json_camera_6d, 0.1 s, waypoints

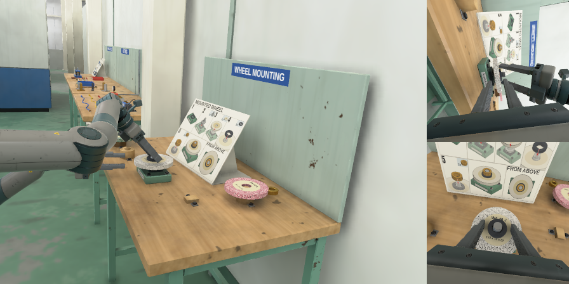R -230 51 1272, 49 68 54, 52 27 -81, 74. L -348 71 1254, 97 2 25, 8 -96 -26, 32. Base. Camera 490, 7 -96 -26
{"right": {"position": [-0.230, 0.051, 1.272], "rotation": [0.699, -0.678, 0.228, 0.523, 0.267, -0.810], "gripper": 0.074}, "left": {"position": [-0.348, 0.071, 1.254], "rotation": [-0.231, -0.273, 0.934, 0.085, -0.962, -0.261], "gripper": 0.032}, "base": [0.000, 0.000, 0.000]}

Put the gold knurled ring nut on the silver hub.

{"right": {"position": [-0.241, 0.036, 1.262], "rotation": [0.693, -0.681, 0.238, 0.530, 0.256, -0.809], "gripper": 0.074}, "left": {"position": [-0.347, 0.071, 1.254], "rotation": [-0.231, -0.275, 0.933, 0.085, -0.961, -0.262], "gripper": 0.032}, "base": [-0.001, -0.001, 0.001]}
